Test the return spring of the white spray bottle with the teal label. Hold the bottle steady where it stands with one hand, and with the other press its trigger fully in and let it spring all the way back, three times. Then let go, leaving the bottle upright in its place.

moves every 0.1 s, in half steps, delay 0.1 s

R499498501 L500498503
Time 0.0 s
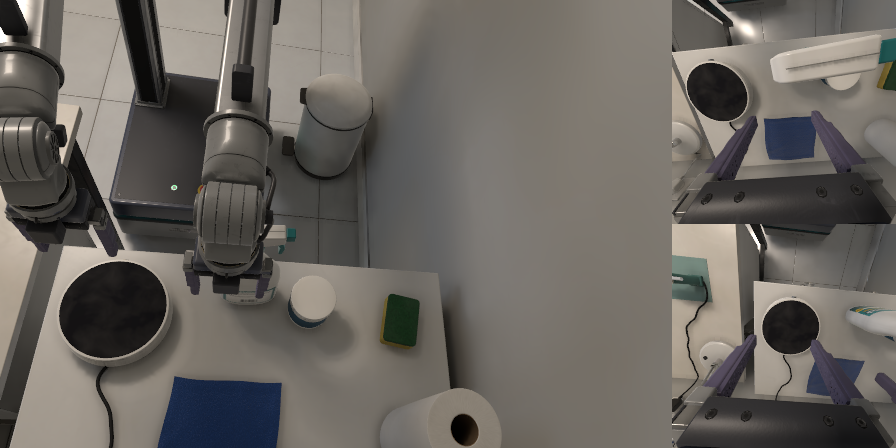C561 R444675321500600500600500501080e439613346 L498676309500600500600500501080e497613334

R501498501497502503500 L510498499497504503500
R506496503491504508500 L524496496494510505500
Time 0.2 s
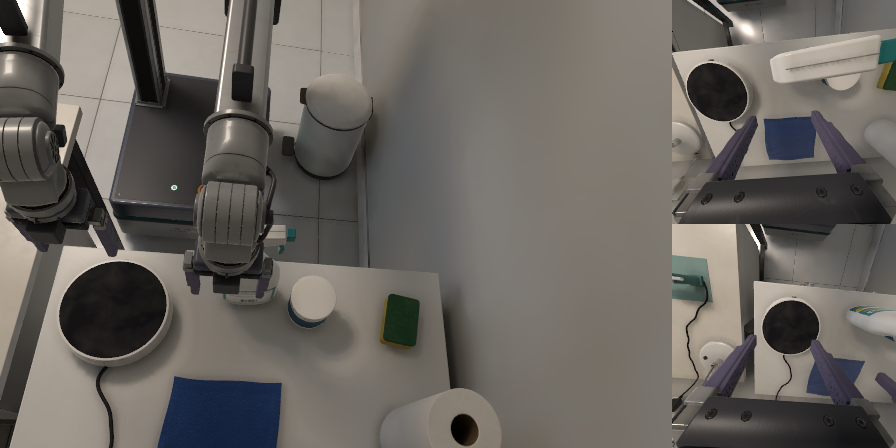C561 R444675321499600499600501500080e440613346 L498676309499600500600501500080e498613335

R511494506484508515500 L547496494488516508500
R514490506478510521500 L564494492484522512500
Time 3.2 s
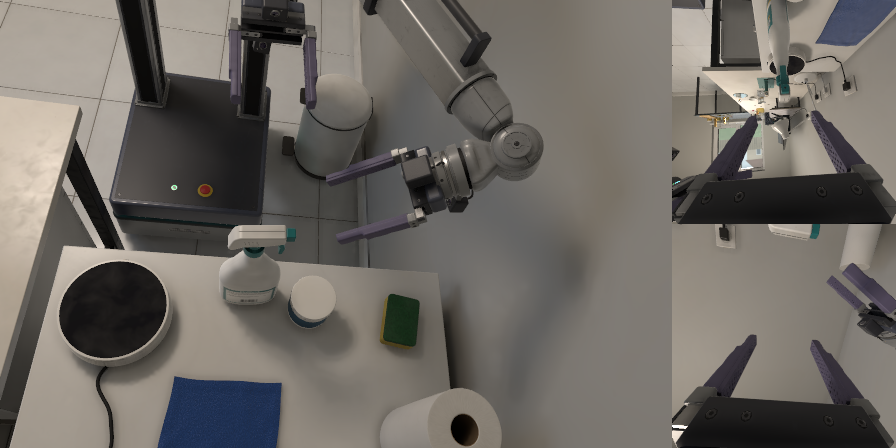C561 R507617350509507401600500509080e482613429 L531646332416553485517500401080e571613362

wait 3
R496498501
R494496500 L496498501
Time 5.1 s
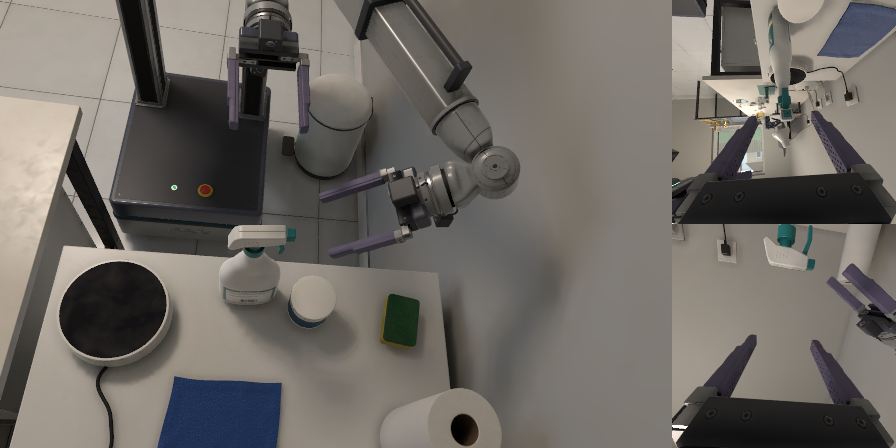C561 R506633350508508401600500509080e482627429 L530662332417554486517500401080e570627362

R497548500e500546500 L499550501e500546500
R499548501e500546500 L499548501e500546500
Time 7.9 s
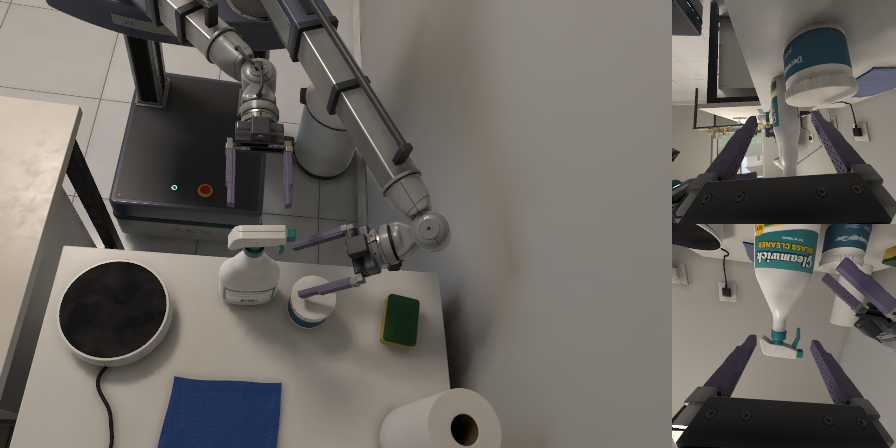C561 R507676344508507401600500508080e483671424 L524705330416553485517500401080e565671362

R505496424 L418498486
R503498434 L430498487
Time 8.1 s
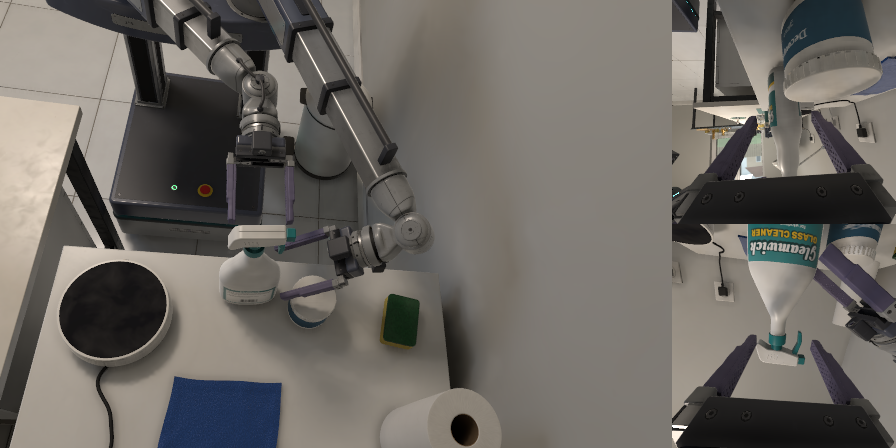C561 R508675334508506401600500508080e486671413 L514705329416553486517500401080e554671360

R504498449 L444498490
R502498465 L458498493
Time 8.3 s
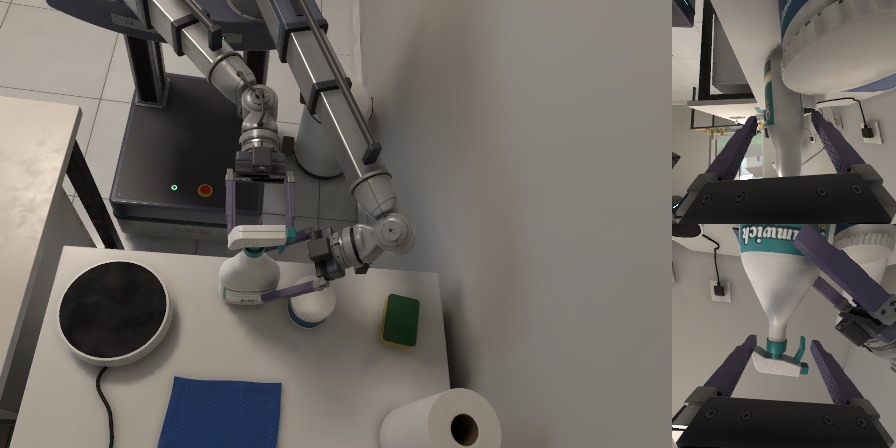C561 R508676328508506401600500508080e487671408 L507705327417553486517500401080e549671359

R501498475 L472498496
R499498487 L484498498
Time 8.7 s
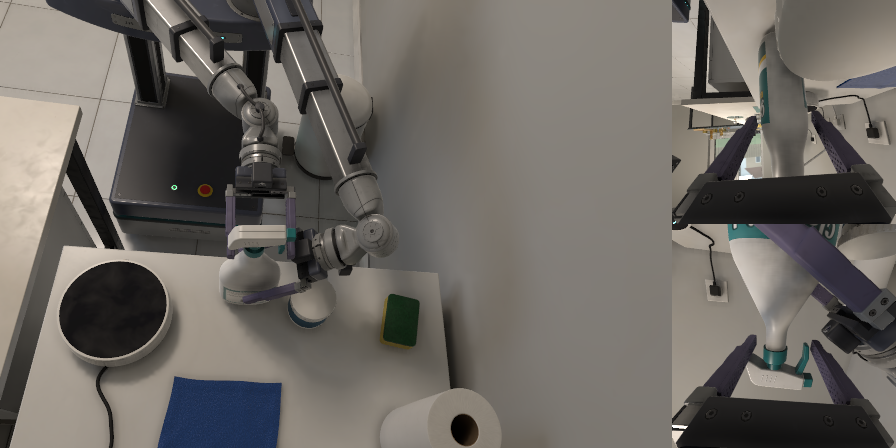C561 R509676323508506401600500508080e487671405 L502705327417553486517500401080e546671359

hold
L499498501
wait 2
R500498503
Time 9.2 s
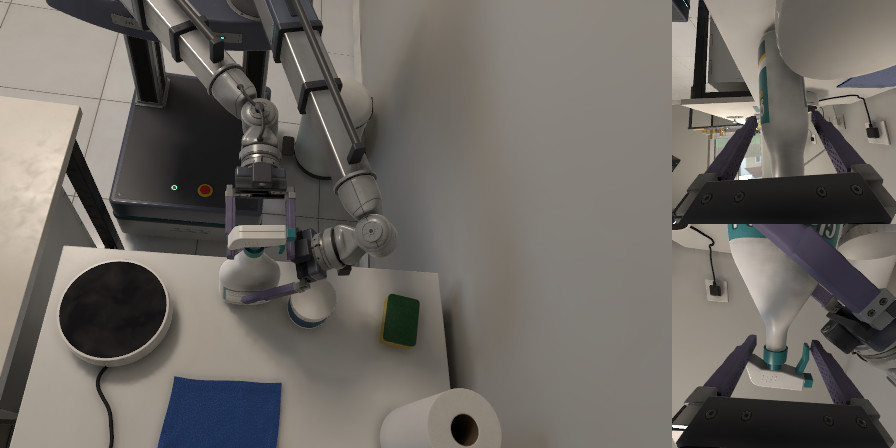C561 R509676323508506401600500508080e487671405 L502705327416553485517500401080e545671359

hold
hold
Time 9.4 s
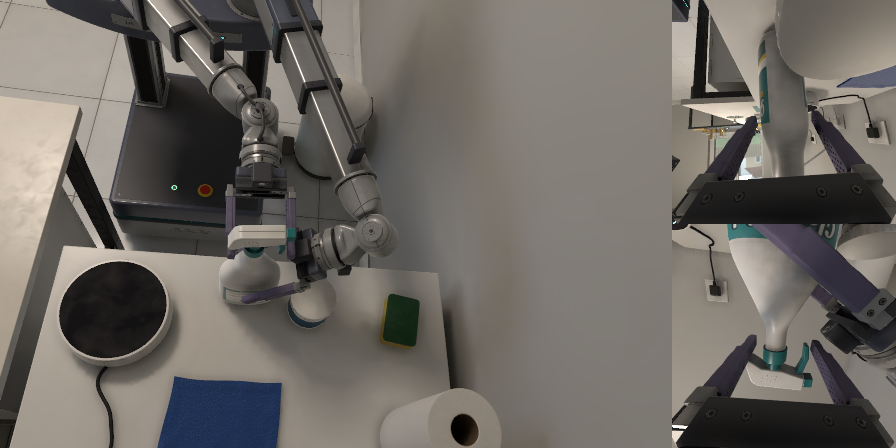C561 R509676324508506401600500508080e487671405 L502705327416553485517500401080e545671359

hold
L499498501500500500460
L499498501500500500460
L497498500500500500460
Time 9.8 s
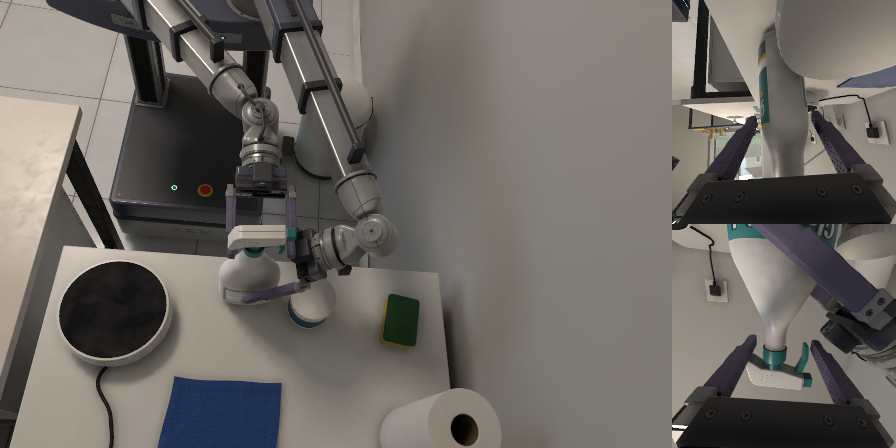C561 R509676324508506401600500508080e487671405 L502705327416553486517500401079e545671359

L499498499500500500460
L500498500500500500460
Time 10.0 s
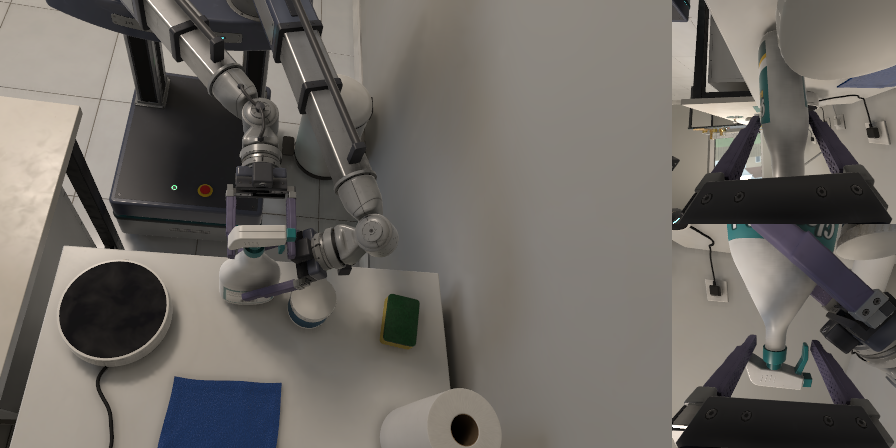C561 R509676324508506401600500508080e487671405 L502705327416553486517500401066e545671359

L499498501500500500460
R500498500 L499498501500500500490
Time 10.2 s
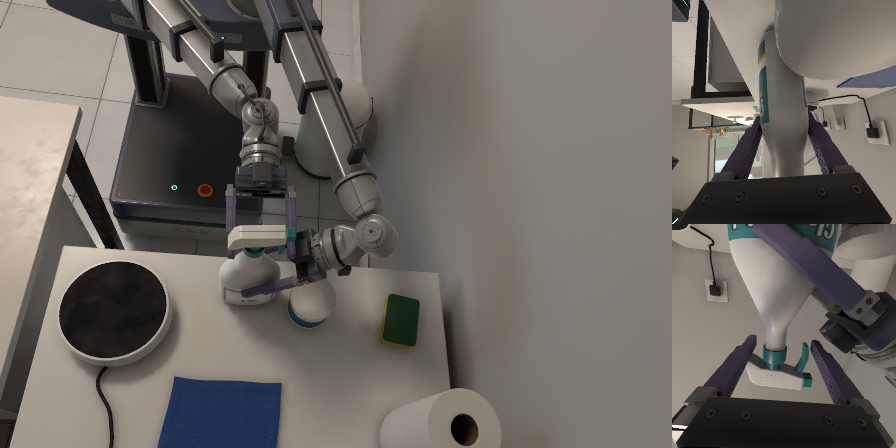C561 R509676324508506401600500508080e487671405 L502705327416553486517500401056e546671359

L499498501500500500490
L499498501500500500490
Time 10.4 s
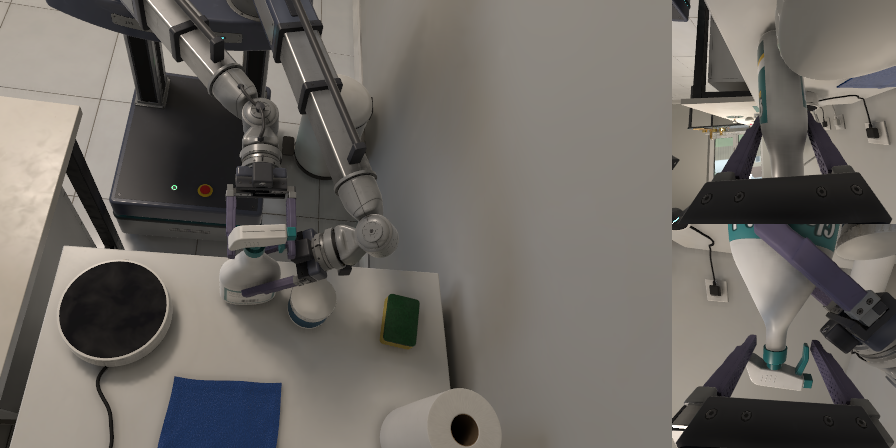C561 R509676324508506401600500508080e487671405 L502705327416553486517500401056e546671359

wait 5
R499498501500500500461
hold
hold
hold
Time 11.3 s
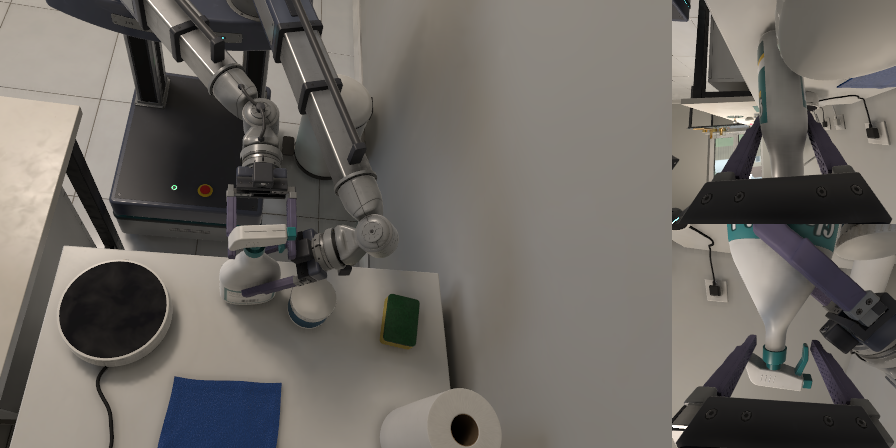C561 R509676323508506401600500508080e487671405 L502705327416553486517500401056e546671359

hold
hold
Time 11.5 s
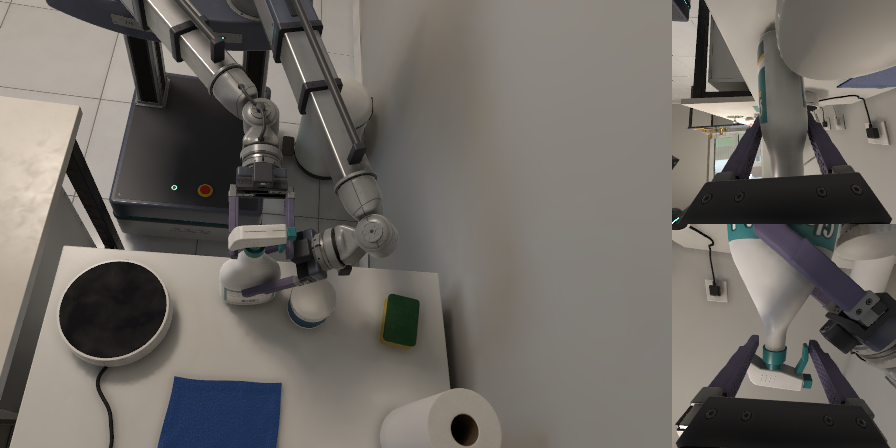C561 R509676324509506401600500509065e488671405 L502705327416553486517500401056e546671359

hold
hold
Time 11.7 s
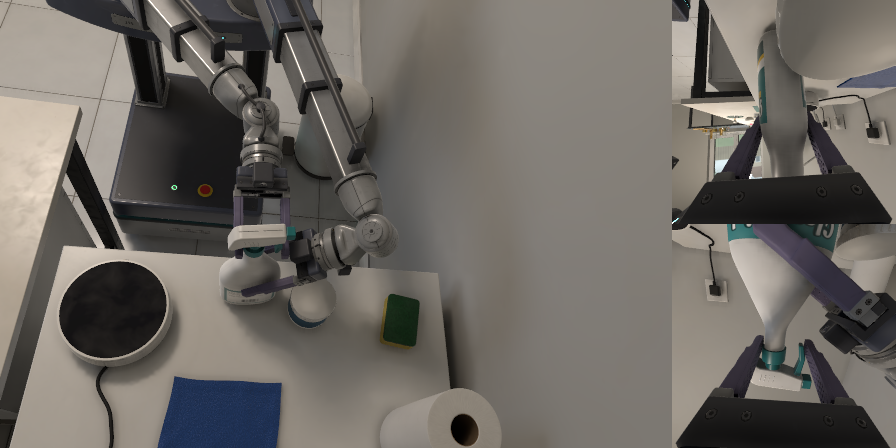C561 R509676323508507401600500508052e487671405 L502705327416553486517500401056e546671359

R501496501
R501496501499500499500
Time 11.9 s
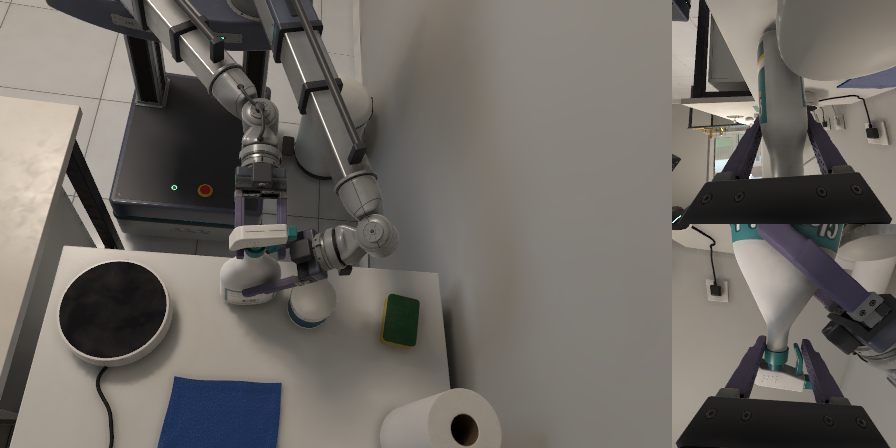C561 R509676323508507401600500508051e487671405 L502705327416553486517500401056e546671359

hold
hold
R501496501499500499526
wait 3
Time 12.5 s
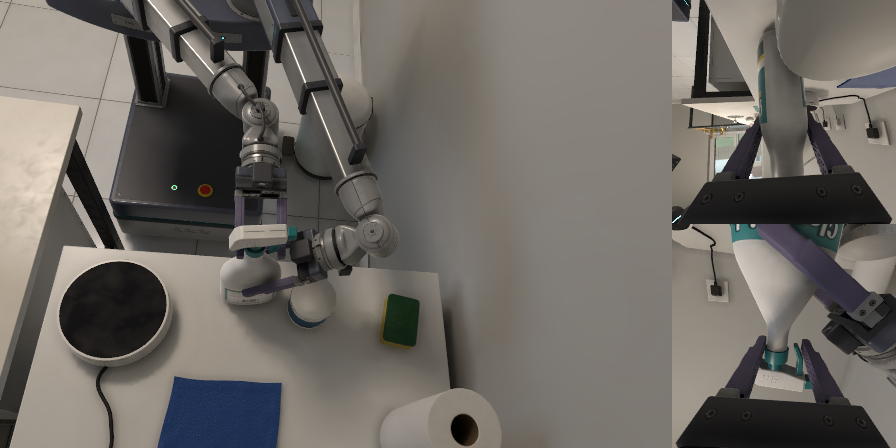C561 R509676323508507401600500508051e487671405 L502705327416553486517500401056e546671359

hold
hold
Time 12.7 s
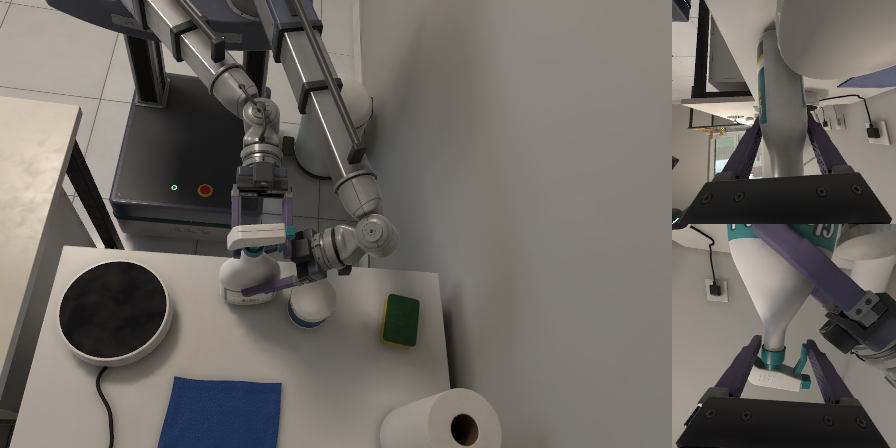C561 R509676324508506401600500508074e488671405 L502705327416553486517501401056e546671359

hold
hold
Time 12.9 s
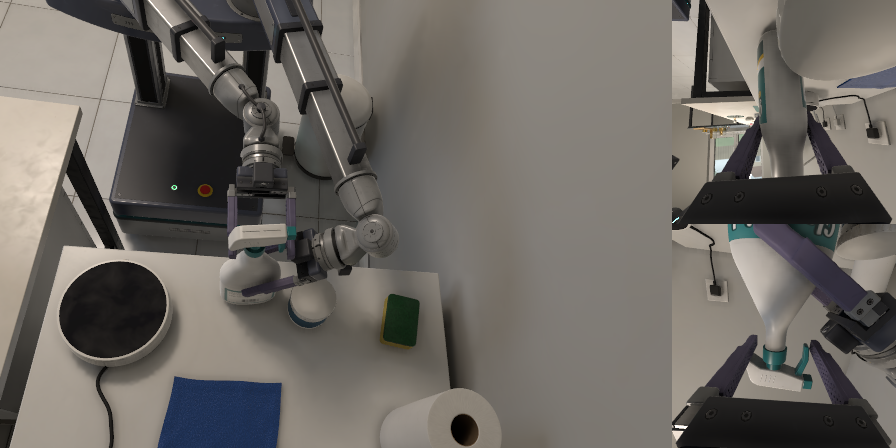C561 R509676323508506401600500508077e488671405 L502705327416553486517501401056e546671359

hold
hold
R499498501500500500464
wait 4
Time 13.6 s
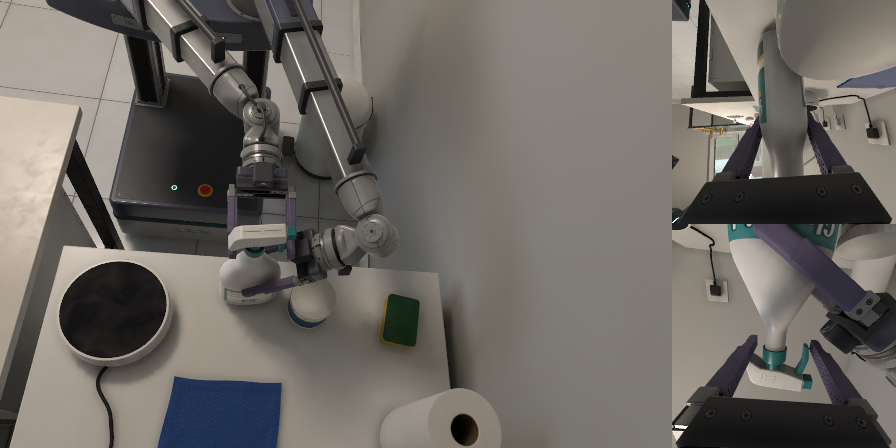C561 R509676323508506401600500508070e488671405 L502705327416553486517501401056e546671359

hold
hold
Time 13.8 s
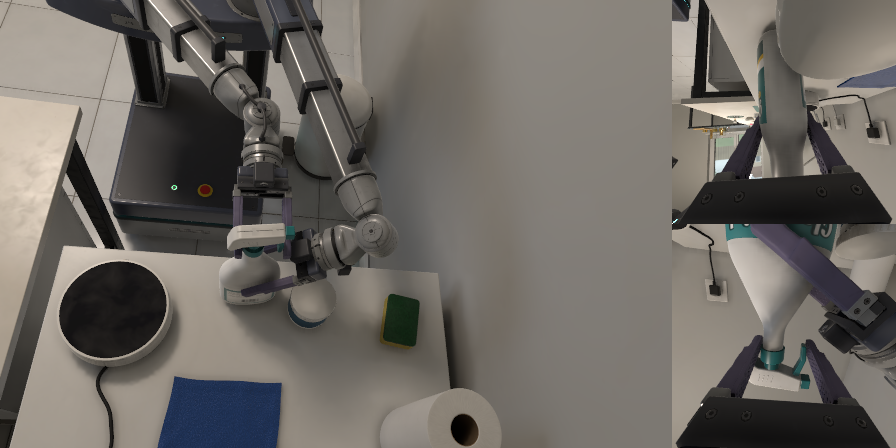C561 R509675324508506401600500508059e488671405 L502705327416553486517500401056e545671359

hold
hold
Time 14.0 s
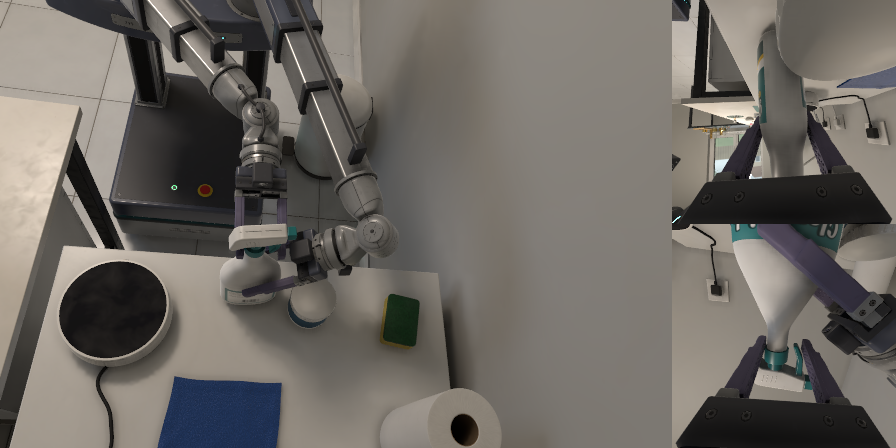C561 R509676323508506401600501508052e487671405 L502705327416553486517501401056e546671359

hold
R501496501499498499525
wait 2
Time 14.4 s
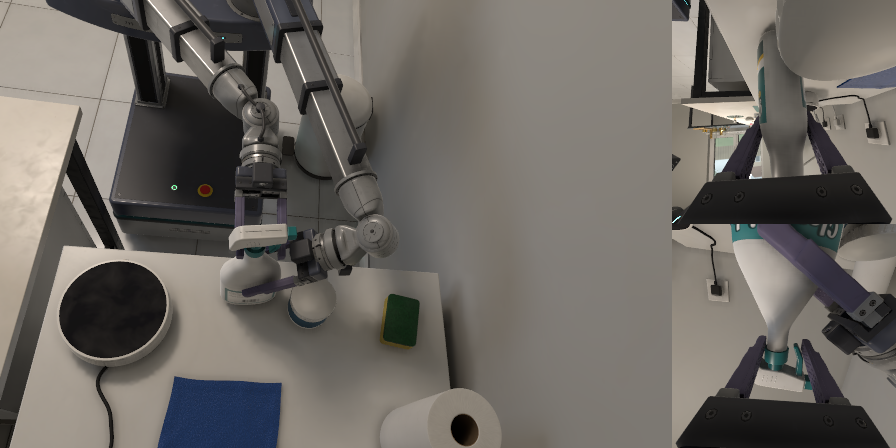C561 R509676323508506401600500508051e487671405 L502705327416553486517501402056e546671359

R501496501499500499500
hold
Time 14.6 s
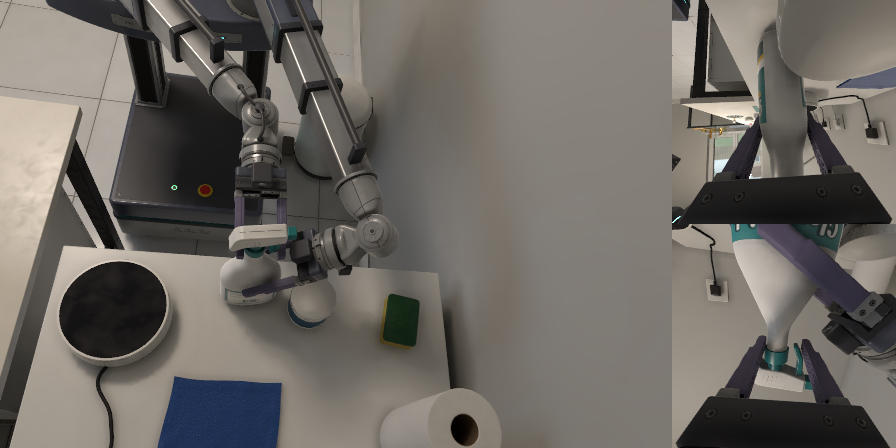C561 R509676323508506401600500508051e487671405 L502705327416553485518501402056e546671359

hold
hold
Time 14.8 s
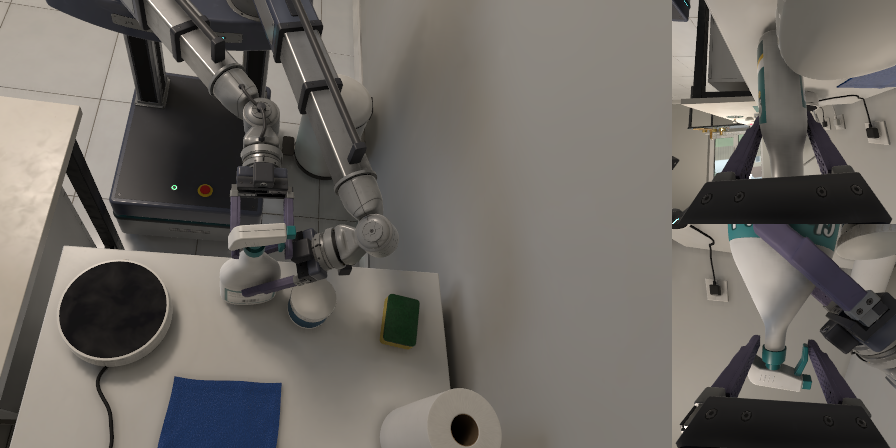C561 R509675323508506401600500508074e488671405 L502705327416553486517500401056e546671359

hold
hold
hold
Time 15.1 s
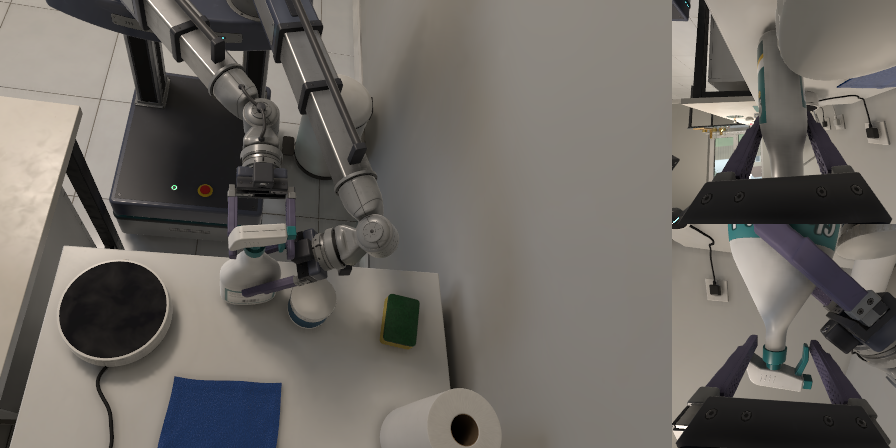C561 R509675323508506401600500508076e487671405 L502705327416553486517500401055e546671359

hold
R499498501500500500464
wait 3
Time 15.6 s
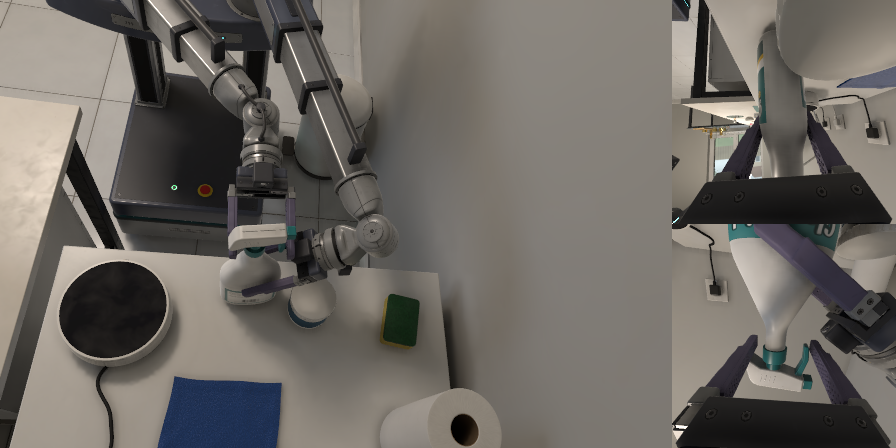C561 R509675323508506401600500508070e488671405 L502705327416553486517500401055e546671359

hold
hold
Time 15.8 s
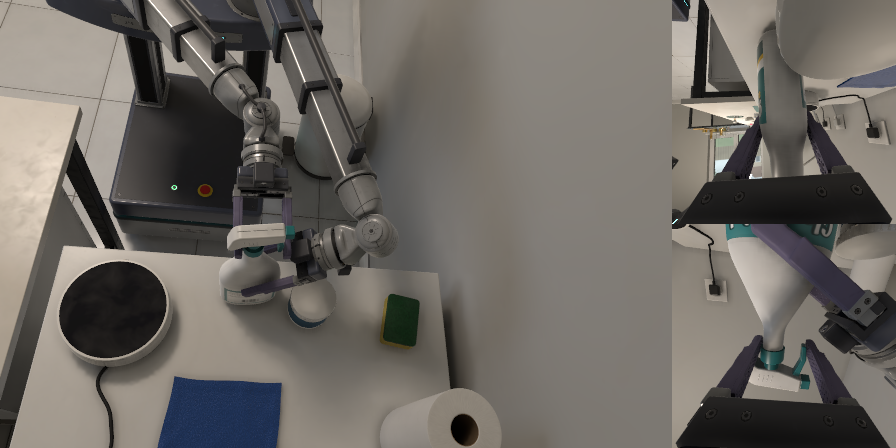C561 R509676323508506401600500508056e487671405 L502705327416553486517500401056e546671359

L497498500
hold
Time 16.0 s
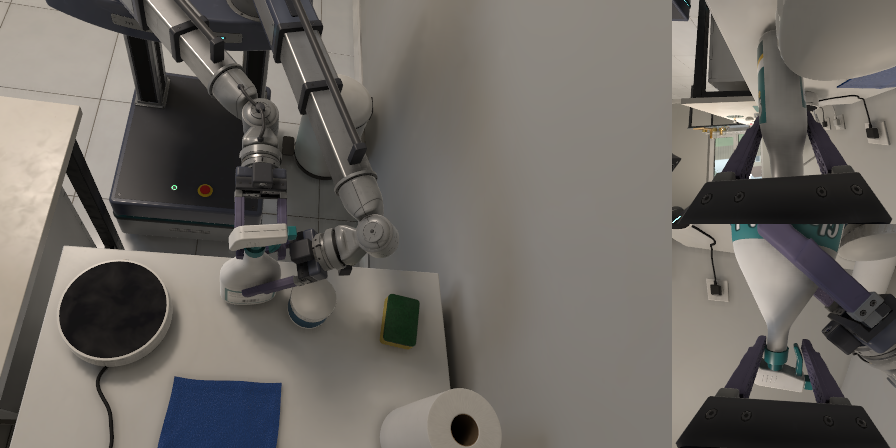C561 R509676323508506401600501508051e487671405 L502705327416553486517501401055e546671359

hold
R501496501500500497525
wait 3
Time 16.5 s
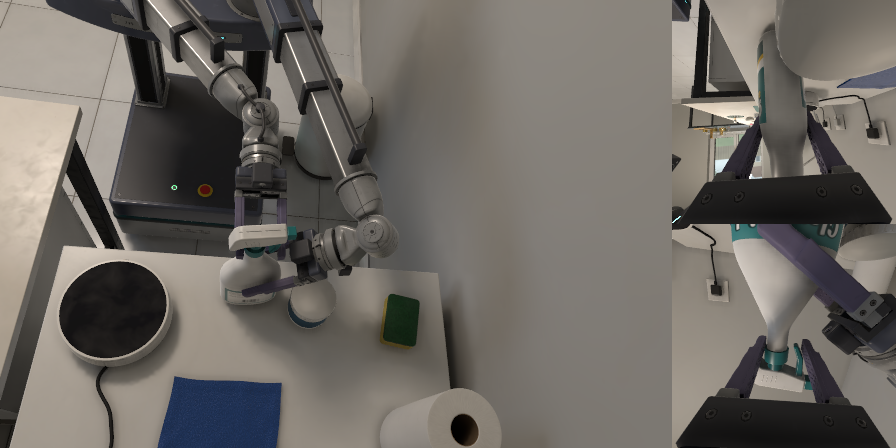C561 R509676323508506401600500508057e487671405 L502705327416553486517501401056e546671359

hold
hold
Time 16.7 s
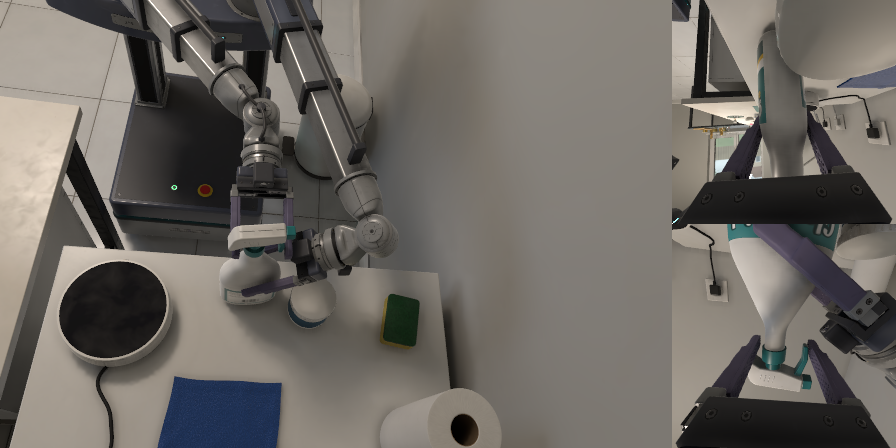C561 R509675323508506401600500508073e488671405 L502705327416553486517501401056e546671359

hold
hold
R499498501
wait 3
